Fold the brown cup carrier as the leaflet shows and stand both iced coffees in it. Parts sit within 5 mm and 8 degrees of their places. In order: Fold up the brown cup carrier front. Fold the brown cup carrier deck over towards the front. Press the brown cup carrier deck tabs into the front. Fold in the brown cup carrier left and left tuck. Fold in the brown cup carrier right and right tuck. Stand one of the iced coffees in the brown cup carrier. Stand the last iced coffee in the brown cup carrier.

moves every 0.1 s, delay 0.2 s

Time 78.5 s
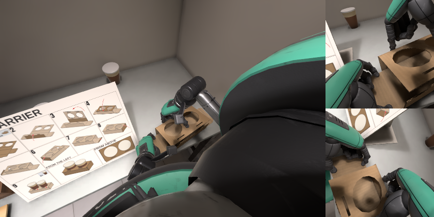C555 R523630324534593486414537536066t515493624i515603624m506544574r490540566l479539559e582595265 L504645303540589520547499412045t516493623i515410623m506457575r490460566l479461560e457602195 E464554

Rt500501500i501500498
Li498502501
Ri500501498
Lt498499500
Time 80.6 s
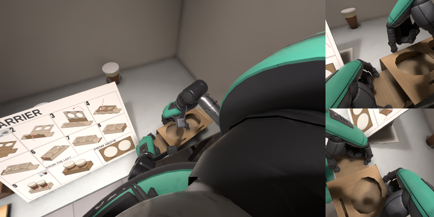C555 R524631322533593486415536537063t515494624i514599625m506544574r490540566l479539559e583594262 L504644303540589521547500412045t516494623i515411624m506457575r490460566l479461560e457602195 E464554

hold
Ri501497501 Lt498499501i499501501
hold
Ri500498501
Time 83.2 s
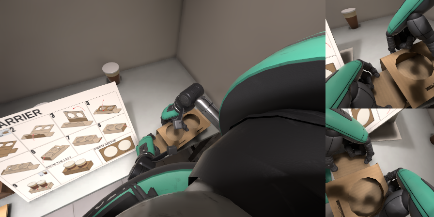C555 R523635323534593485415538537062t515495625i515599626m506544574r490540566l479539559e582594264 L504644303539590520547500411046t516494623i515410625m506457575r490460566l479461560e456602196 E464554

R501467503500491504500t500499499i500496500 L498494501500511507500t501499498i501504494
R505481499499487505500t500504499i500491499 L498499500501511507500t502494492i502509486
R507493498499484506500t500508497i500489494e506497499 L500499500501511507500t502489484i502510484
R507501498499484506500t500510491i500489488 L499499501501511507500t501489486i502510490
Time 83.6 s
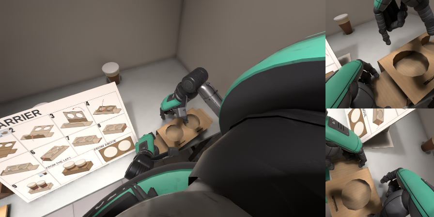C555 R522621325531594488410534529057t515498625i515596626m506544574r490540566l479539559e583594270 L503642303533593514533502406044t514494622i514415621m506457575r490460566l479461560e452602198 E464554

R506504498499484507500t500511485i500488484 L498499501501511506500t501490491i501503496
R506505499499483507500t501510485i501490488 L498500500501511506500t500498497i500503499
R507506498499483507500i500497494 L498500500501510506500t500497500i500501500
R507505498499483506500t500505496i500498499 L499500500501510507500t500496499i501506498m500500499r500500499l500500499e487498510
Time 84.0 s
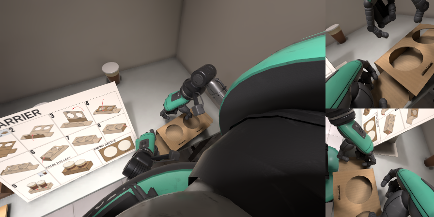C555 R525621325525597494403525507034t516512613i516578611m506544574r490540566l479539559e586592268 L502642303526596511518507402025t516481606i516425608m506457575r490460566l479461560e446602201 E464554

R508506498499483506500 L499500501501511507500t500498500i500502500m500500499
R507506498499483506500i501496499r500500499 L498500501501511507500t501497499i501504499
R507506499500483507500t500499500i500499500r500499500 L499500500501511506500t500503501i500499501m500500501l501500500
R507505499500483507500t500500499r500499500 L499500500501510506500t500501501r500500501
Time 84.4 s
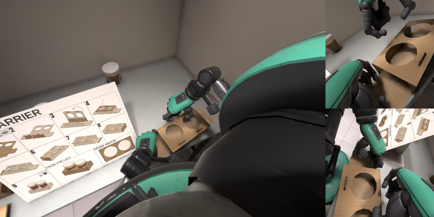C555 R527623324517599498403516483026t516518607i516575608m506544574r490540566l479539559e590590268 L501642303518598509502509400020t516478606i517429607m506457574r490460566l478461559e441601205 E464554

R507506498499483506500t501501499r500500501 L499500500501510506500
R508507498499484506500t500501500r500501500 L499500500500510507500t500499500
R507509498499484506500t500501500 L498500501501511507500
R506514498499485506500 L498500501501511506500
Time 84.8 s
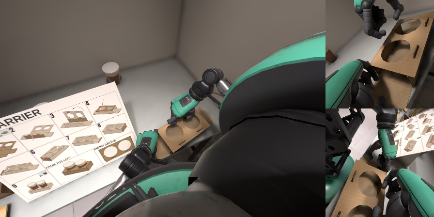C555 R529625324509600500408508463026t516518606i516574608m506544574r490540566l479539559e592589269 L501642303512599509489510401021t516479607i517428607m506457575r490460566l479461559e438600208 E464554

R504516499499488505500e499500502 L498501500501509506500
R503511500e498501500 L499500500500505503500
R501504500500498501500e499501500 L500500499500502501500
L500500500
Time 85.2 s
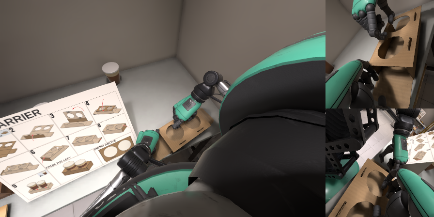C555 R532630323500600500417500445025t516519606i516574608m506544574r490540566l479539559e593588271 L499643303504600509474510404021t516478607i517428607m506457575r490460566l479461559e435599211 E464554

hold
hold
hold
hold
R500499499
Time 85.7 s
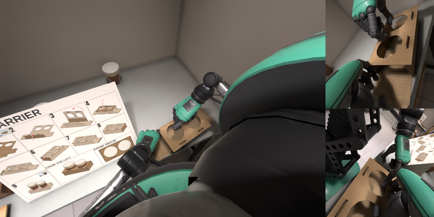C555 R532631323500600500418499443025t516519606i516574608m506544574r490540566l479539559e593588271 L499643303503600509472510404021t516478607i517428607m506457575r490460566l479461559e434599212 E464554

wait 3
R502505500t500501500
R503510501t500502500i500496499r500500499
R503511501t500501500i500498500r500499500
R501509501t500502500i500497499r500500499
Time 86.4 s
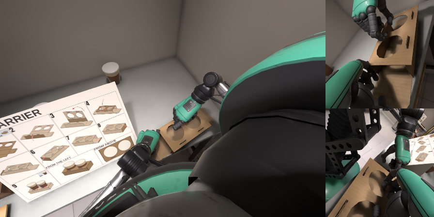C555 R532632323500600500418500443025t516520606i516574608m506544574r490540566l479539559e593588270 L499643303503600509472510404021t516478607i517428607m506457575r490460566l479461559e434599211 E464554

R500506500t501506499i501494498m500500497r500500497l500500498
R500504500t501500500i500501500m500500501r500500501l500499500
R500502500t500499500r500500501l500500501
Rm500500502
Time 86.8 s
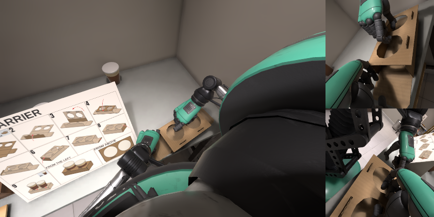C555 R533636323500600500418499443017t517524606i517568606m506544572r490540564l479539558e593588270 L499643303503600509472510404021t516478607i517428607m506457575r490460566l479461559e434599211 E464554

hold
Rt500502500i500497500
Rt501504500i501495500
hold
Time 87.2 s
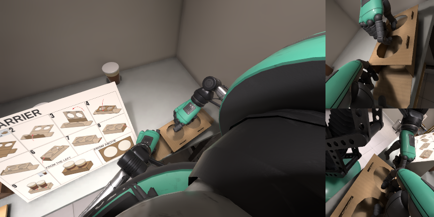C555 R533636323500600500418499443021t517522606i517572607m506544575r490540566l479539560e593588270 L499643303503600509472510404021t516478607i517428607m506457575r490460566l479461559e434599211 E464554

Rt500503500i500495500
Ri500495500
Rt500502500i500495500
Rt501503500i501495500
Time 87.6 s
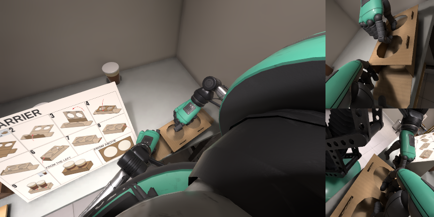C555 R533636323500600500418499443013t517526606i517565608m506544575r490540566l479539560e593588270 L499643303503600509472510404021t516478607i517428607m506457575r490460566l479461559e434599212 E464554

Rt501503500i501495500
Rt500504500i500495500
Rt500500499i500499500
Rt500504498i501495497m500500498r500500498l500500498
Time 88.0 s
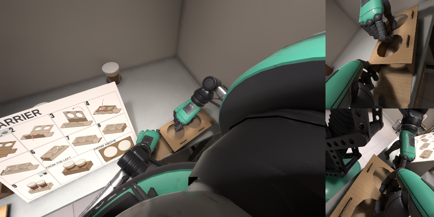C555 R533636323500600500418499443008t518529606i518560608m506544574r490540566l479539560e593588270 L499643303503600509472510404021t516478607i517428607m506457575r490460566l479461559e434599212 E464554

Rt501508497i502492495m500500497r500500497
Rt501510496i502491494m500500497r500500497l501500497
Rt501510496i502489495m500500497r500500497
Rm500500497r500500497l501501498
Rt500506498i501493498m500500497r500500497l500500498
Rt499502500i500496499m500500497r500500497l500500498
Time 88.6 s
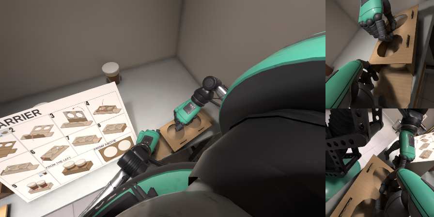C555 R533636323499600500418500443005t518532605i519559607m507544570r490540562l479539556e593588270 L499643303503600509472510404021t516478607i517428607m506457575r490460566l479461559e434599212 E464554

Rt499501500r500501499l500501498
R502502502
R506503506500501499500m500500501r499501501l500500501
R510503510
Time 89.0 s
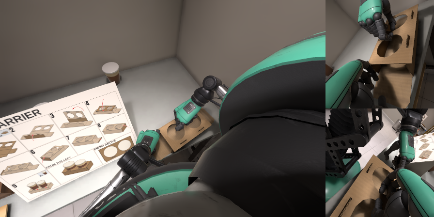C555 R533636323500600500418500443004t518532606i519559608m507544567r490540559l479540554e593588270 L499643303503600509472510404021t516478607i517428607m506457575r490460566l479461559e434599212 E464554

R513503511500501500500m500500502r500500501
R511503509r500500501
hold
hold
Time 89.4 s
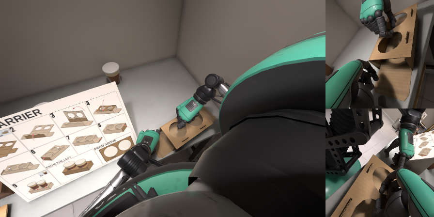C555 R537635327500600500417500444004t518533606i518560607m507544569r490541561l478540555e594587272 L499643303503600509472510404021t516478607i517428607m506457575r490460566l479461559e434599212 E464554

hold
L501505500
L502510500500499500500
L502512500
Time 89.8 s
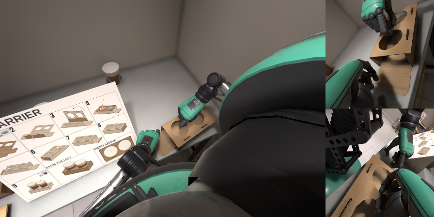C555 R537635327500600500417500444004t518533606i518560607m507544569r490541561l478540555e594587272 L499643303503600509472510404021t516478607i517428607m506457575r490460566l479461559e435599212 E464554

L501509501
L500507501
L500506500
L500504500
